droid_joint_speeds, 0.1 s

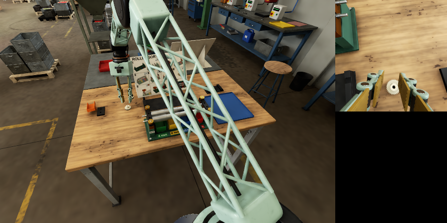R joints -14 56 71 9 71 29, 859 263 103, -32 7 -94, 31 95 -3, 36. Torso joints 166. Base. Head -15 45. Camera 59 189 738, 68 -18 -71, -26 -97 0

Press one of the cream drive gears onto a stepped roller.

[0.00, 0.09, -0.06, 0.02, -0.01, -0.09, 0.79, 0.000, 0.000, 0.000, 0.00, 0.00, 0.00]
